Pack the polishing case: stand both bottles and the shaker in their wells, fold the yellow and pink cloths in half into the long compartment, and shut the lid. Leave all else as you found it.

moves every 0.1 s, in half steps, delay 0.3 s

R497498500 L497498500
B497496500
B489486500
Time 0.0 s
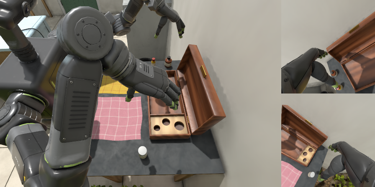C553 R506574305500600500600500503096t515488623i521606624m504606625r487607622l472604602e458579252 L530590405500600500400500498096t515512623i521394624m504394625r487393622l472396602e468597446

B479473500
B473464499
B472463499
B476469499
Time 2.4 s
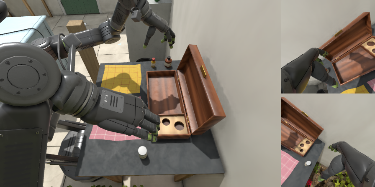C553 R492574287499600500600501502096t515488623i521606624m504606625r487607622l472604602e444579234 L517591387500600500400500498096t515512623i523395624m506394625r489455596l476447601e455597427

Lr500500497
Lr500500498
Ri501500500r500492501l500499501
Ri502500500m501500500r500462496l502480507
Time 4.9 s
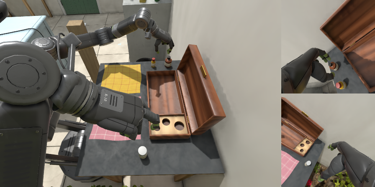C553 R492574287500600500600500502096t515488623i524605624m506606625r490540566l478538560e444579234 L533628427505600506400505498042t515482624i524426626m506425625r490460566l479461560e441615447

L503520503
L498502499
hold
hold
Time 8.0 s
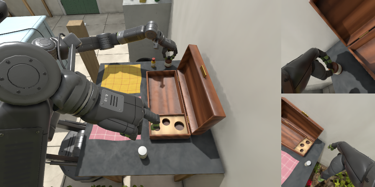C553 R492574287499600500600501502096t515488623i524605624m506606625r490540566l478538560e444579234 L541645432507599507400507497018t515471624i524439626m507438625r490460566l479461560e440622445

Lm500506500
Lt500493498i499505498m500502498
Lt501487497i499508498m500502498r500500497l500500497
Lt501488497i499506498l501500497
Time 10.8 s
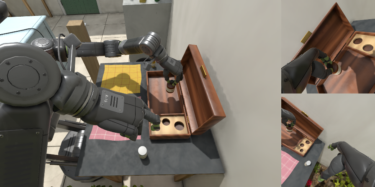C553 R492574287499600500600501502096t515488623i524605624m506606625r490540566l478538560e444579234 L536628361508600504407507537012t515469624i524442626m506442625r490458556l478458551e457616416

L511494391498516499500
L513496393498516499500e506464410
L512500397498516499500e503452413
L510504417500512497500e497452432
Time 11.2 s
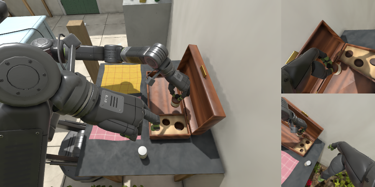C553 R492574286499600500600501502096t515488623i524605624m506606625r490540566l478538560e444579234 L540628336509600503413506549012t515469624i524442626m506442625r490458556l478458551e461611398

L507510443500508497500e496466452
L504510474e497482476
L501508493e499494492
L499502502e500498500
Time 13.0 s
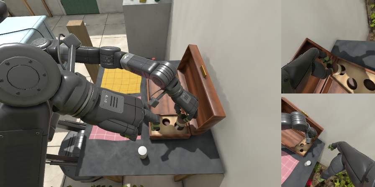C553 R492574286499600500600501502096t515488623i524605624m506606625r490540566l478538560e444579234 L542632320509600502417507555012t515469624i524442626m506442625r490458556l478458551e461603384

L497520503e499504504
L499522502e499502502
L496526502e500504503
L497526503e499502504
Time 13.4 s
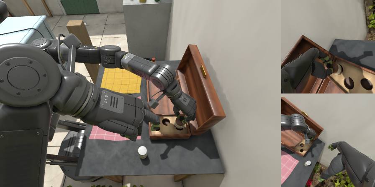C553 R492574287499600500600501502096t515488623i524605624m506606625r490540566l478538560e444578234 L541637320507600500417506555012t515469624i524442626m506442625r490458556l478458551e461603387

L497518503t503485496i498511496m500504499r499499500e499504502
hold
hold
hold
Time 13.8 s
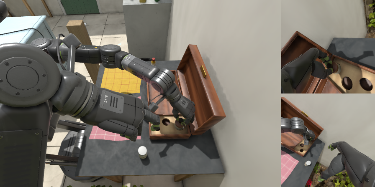C553 R492574286499600500600501502096t515488623i524605624m506606625r490540566l478538560e444579234 L542642320507600500417506555012t515469624i524442626m506442625r490458556l478458551e461604388

L496496502
Lt502489497i498508497m500503499
Lt501496499i499503499m500501499
Lt500501500i500499500m500499500
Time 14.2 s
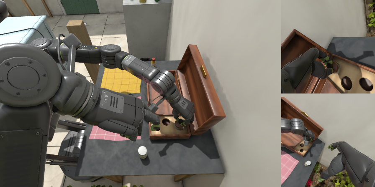C553 R492574286499600500600501502096t515488623i524605624m506606625r490540566l478538560e444579234 L542643320507600500417506555012t515469625i524442626m506442625r490457556l478458551e461604388

Lt500501500i500499500m500499500
Lt500502500i500498500m500498500
Lt500502500i500498500m500497500
Lt500505500i500493500m500493500r500501501l500501501
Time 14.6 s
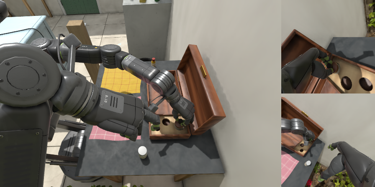C553 R492574286499600500600501502096t515488623i524605624m506606625r490540566l478538560e444579234 L541643320507600500417506555014t515470625i525441626m506441625r490457556l478458551e461604388

Lt500503500r500502504
Lt500501500r500501504l501502505
Lt500498500i499499500r500501507l501501503
Li499500499l501501506
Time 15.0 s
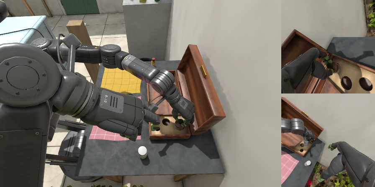C553 R492574286499600500600501502096t515488623i524605624m506606625r490540566l478538560e444579234 L541642320507600500417506555024t515474625i525435626m506435626r490458557l478459552e461604388

Lr500501505
Lr500500502l500501504
Lr500500502l500500502
hold
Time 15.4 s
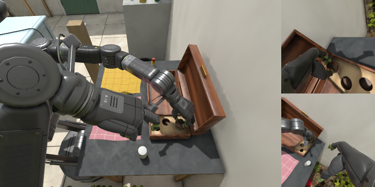C553 R492574286499600500600501502096t515488623i524605624m506606625r490540566l478538560e444579234 L541642320507600500417506555024t515473625i524434625m506434626r490460564l479461558e461604388

hold
L497468503t500505499i500495500m500495499e500476500
L497438510500498500500t500509499i500491500m500491499e500458506
L489426541498494499500i500492500m500492500
L482444574499488502500t500505500
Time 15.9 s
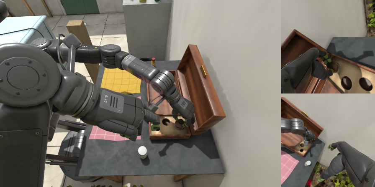C553 R492574286499600500600501502096t515488623i524605624m506606625r490540566l478538560e444579234 L541642320507600500417506555024t515473625i524433625m506434626r490460566l478461560e461603388

L477468601499484502500
L475484610499484502500
L472496616499482502500
L472496616499482502500e478504602
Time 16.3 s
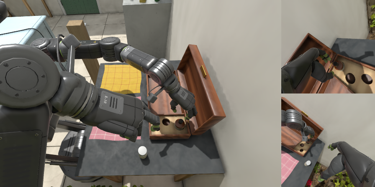C553 R492574286500600500600500502096t515488623i524605624m506606625r490540566l478538560e444579234 L539630329507600500414506551041t515481624i524425625m506425625r490460566l478461560e461598401

L472496613500482503500e472502594
L474494614500482503500e469500589
L474496614500482503500e464504585
L474498614499482502500e460504584
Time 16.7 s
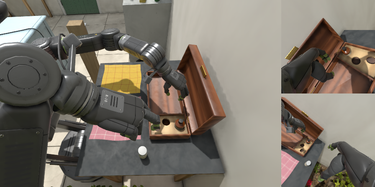C553 R492574287499600500600501502096t515488623i524605624m506606625r490540566l478538560e444579234 L534629351507600500409507540041t515481624i524425625m506425625r490460566l478461560e457599422

L474496614499482502500
L474496614499482502500
L474494614500482503500
L472496613500482503500
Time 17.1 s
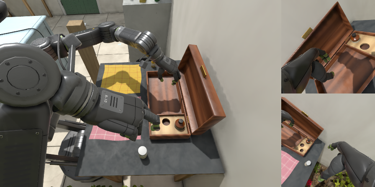C553 R492574287499600500600501502096t515488623i524605624m506606625r490540566l478538560e444579234 L529629374506600500404506528041t515481624i524425625m506425625r490460566l478461560e449600439

L473496611499484502500
L475494613499484502500e444496557
L475496613500482503500e442494553
L473496611500482503500e444494547
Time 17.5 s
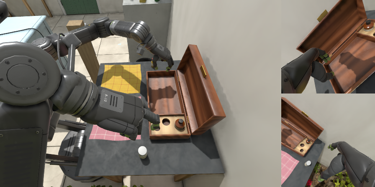C553 R492574287499600500600501502096t515488623i524605624m506606625r490540566l478538560e444579234 L524628396505600500401505516041t515481624i524425625m506425625r490460566l478461560e438601453

L473504606499482502500
L478510594499484502500
L485528564
L491540532500496500500
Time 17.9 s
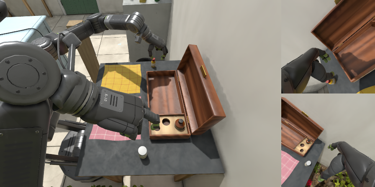C553 R492574287499600500600501502096t515488623i524605624m506606625r490540566l478538560e444579234 L518628418504600500400504504041t515481624i524425625m506425625r490460566l478461560e426600462

L497532510
L497512500
hold
hold
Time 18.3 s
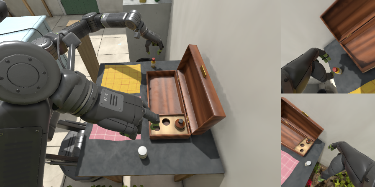C553 R492574287499600500600501502096t515488623i524605624m506606625r490540566l478538560e444579234 L516635430504600500400504498041t515481624i524425625m506425625r490460566l478461560e421603466

hold
hold
L500498494
hold
hold
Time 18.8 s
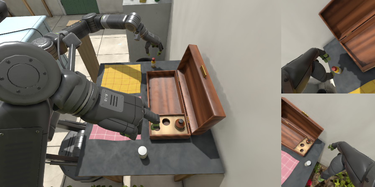C553 R492574287499600500600501502096t515488623i524605624m506606625r490540566l478538560e444579234 L516635430504600500400504498041t515481624i524425625m506425625r490460566l478461560e421603466

hold
L499512502
L499528502
L499542504
L499540504
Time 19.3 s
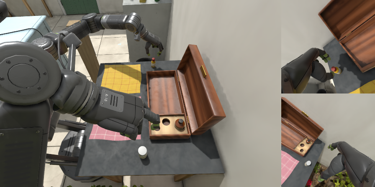C553 R492574287499600500600501502096t515488623i524605624m506606625r490540566l478538560e444579234 L516636429504600500400504498041t515481624i524425625m506425625r490460566l478461560e421603466

L499538504
L500532503
L499520502
hold
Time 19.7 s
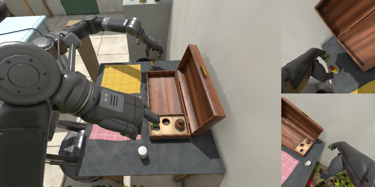C553 R492574287499600500600501502096t515488623i524605624m506606625r490540566l478538560e444579234 L516643430504600500400504498041t515481624i524425625m506425625r490460566l478461560e420606466

hold
hold
Lt500495500i500505500m500505500
hold
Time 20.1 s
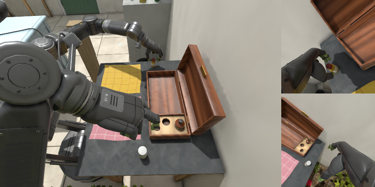C553 R492574287499600500600501502096t515488623i524605624m506606625r490540566l478538560e444579234 L516647431504600500400504498041t515481624i524425625m506425625r490460566l478461560e420607466

Lt500495500m500505500
Lt500496500i500505500m500505500
Lt500497500m500505500
Lt500497500i500505500m500505500
Lt500496500i500505500m500505500
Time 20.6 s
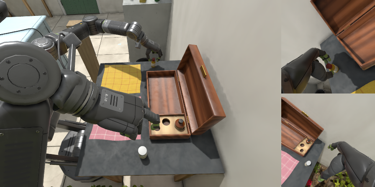C553 R492574287499600500600501502096t515488623i524605624m506606625r490540566l478538560e444579234 L516647431504600500400504498031t515476624i524429625m506430625r490460566l478461560e420607466

Lt500496500i500505500m500505500
Lt500496500i500505500m500505500
Lt500496500i500505500m500505500
Lt500496500i500505500m500506500
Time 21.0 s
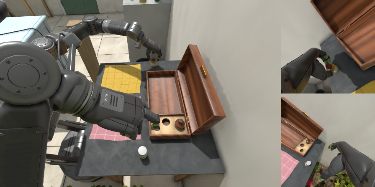C553 R492574287499600500600501502096t515488623i524605624m506606625r490540566l478538560e444579234 L516647431504600500400504498020t515472624i524436625m506437625r490460566l478461560e420607466

Lt500501500i500505500m500500499
Li500505500
Lt500497500i500501500m500503499
Lt501490498i499502499m500506499r500500499l501500499
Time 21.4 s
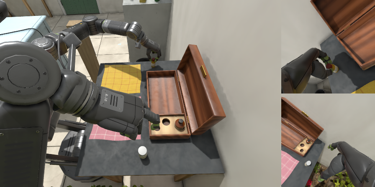C553 R492574287499600500600501502096t515488623i524605624m506606625r490540566l478538560e444579234 L516647431504600500400504498014t515470625i524441626m507441626r490460566l478461560e420607466

Lt501486496i499503498m500508498r500500497l501500497
Lt501487496i499504498
L498492499i499505498m499508497r500500497
L498468499r500500497l501500498
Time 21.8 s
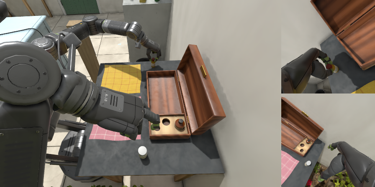C553 R492574287499600500600501502096t515488623i524605624m506606625r490540566l478538560e444579234 L516647431504600500400504498013t515470625i524443626m507441626r490460565l479461559e420607466

L498438496t500488497l501500498e507476498
L497418485t500487497r500500497l500500498
L497416466502504501500m500508496r500500497l500500498
L497440432502510501500i499505498l500500498
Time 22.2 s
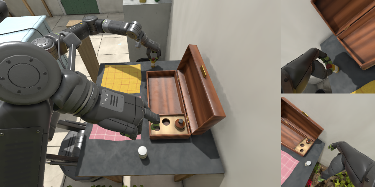C553 R492574287499600500600501502096t515488623i524605624m506606625r490540566l478538560e444579234 L516642431504600500400504498012t516469624i524443625m506441626r490460562l479461555e420605466

L496470402500516500500t500487496i499506498m500509496r500499497l500499498
L495492385500518500500t500486496l500499498
L496494384500518500500r500499498e547496464
L495496383500518500500m499509496r500499498l500499499e548494459
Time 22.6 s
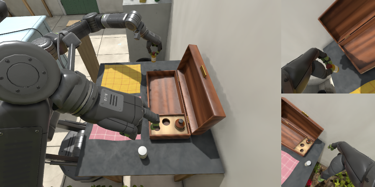C553 R492574287500600500600501502096t515488623i524605624m506606625r490540566l478538560e444579234 L516630419503600500400503504012t516469625i524443625m507441626r490460559l479460553e426601463

L495496383500518500500t500485496l500499499e549494455
L495498380500518500500r500499499
L496498384500518500500t500485495r500498499
L496498384498518499500m499510495
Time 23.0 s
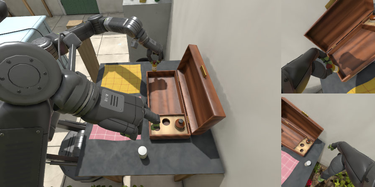C553 R492574287499600500600501502096t515488623i524605624m506606625r490540566l478538560e444578234 L516630399503600500401504515012t516469625i524443625m507441626r490459557l478459551e436601455

L495498385498518499500t500484495
L495498383498518499500e548494431
L495498385500518500500
L496496384500518500500
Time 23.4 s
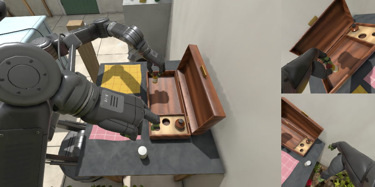C553 R492574287499600500600501502096t515488623i524605624m506606625r490540566l478538560e444578234 L516630375504600499404504527011t516469625i524443625m506442626r490457556l478459551e446601443

L495496385500518500500
L494498384498518499500
L494498384498518499500e529492414
L495498383498518499500
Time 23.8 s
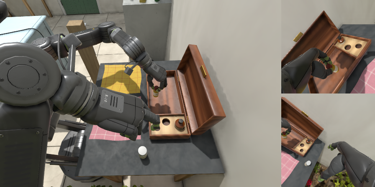C553 R492574287499600500600501502096t515488623i524605624m506606625r490540566l478538560e444579234 L516630349503600499408503540011t516469625i524443625m506442626r490457556l478459551e455600428

L497498390500518500500
L496504410498514499500
L496510434498510499500
L496512468498506499500
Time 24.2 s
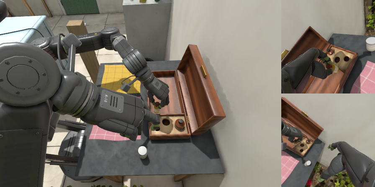C553 R492574287499600500600501502096t515488623i524605624m506606625r490540566l478538560e444578234 L515630329503600498413503550011t516469625i524443625m506442626r490457556l478459551e460599410

L498510490
Lt499485495m500511495
hold
hold
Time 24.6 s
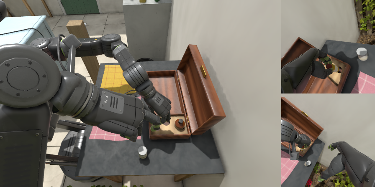C553 R492574286499600500600501502096t515488623i524605624m506606625r490540566l478538560e444578234 L515632317503600498417503555011t516469625i524443625m506442626r490457556l478459551e461600403

hold
hold
hold
L498498506
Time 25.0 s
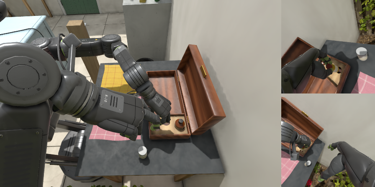C553 R492574286499600500600501502096t515488623i524605624m506606625r490540566l478538560e444578234 L515633317503600498417504555011t515469624i524444625m507442626r490457556l478459551e461600403

hold
hold
hold
L497510500503500497500
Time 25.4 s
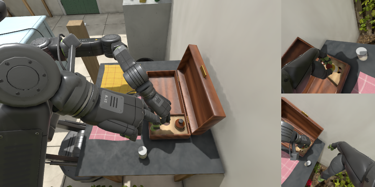C553 R492574286499600500600501502096t515488623i524605624m506606625r490540566l478538560e444578234 L515633317503600498417504555011t515469624i524444625m507442626r490457556l478459551e461600403

L497522497505500497500
L497530497505500497500
L498524499i499504499
L497524500
L496524502
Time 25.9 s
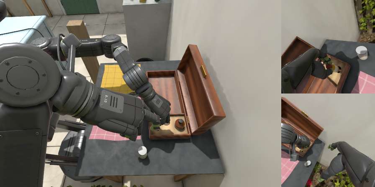C553 R492574287499600500600501502096t515488623i524605624m506606625r490540566l478538560e444578234 L515636317504600500417503555011t515469624i524444625m507442626r490457556l478459551e461602402

L497528503e500510503
L497528503
L499518502
L499506502
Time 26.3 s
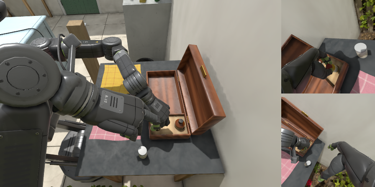C553 R492574286499600500600501502096t515488623i524605624m506606625r490540566l478538560e444579234 L515642317505600501417504555011t515469624i524443625m507442626r490457556l478459551e461605402

hold
hold
Lt499492498i499502499m499506497
Lt500501500i500501500m500501500
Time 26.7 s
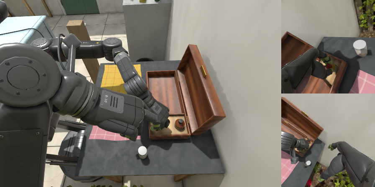C553 R492574287500600500600500502096t515488623i524605624m506606625r490540566l478538560e444579234 L515645317505600501417504555011t515469624i524443625m507442626r490457556l478459551e461605403

Li500499500m500499500
Lt500501500i500498500m500498500
Lt500501500i500497500m500497500
Lt500502500i500497500m500497500
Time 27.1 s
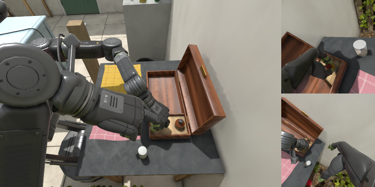C553 R492574286499600500600501502096t515488623i524605624m506606625r490540566l478538560e444579234 L515645317505600501417504555014t516471625i524443625m507441626r490457556l478459551e461605403

Lt500506500i500492500m500493500r500502504l500501503
Lt500504500
Lt500501500r500502507l501502506
Lt500498500m500499500r500500504
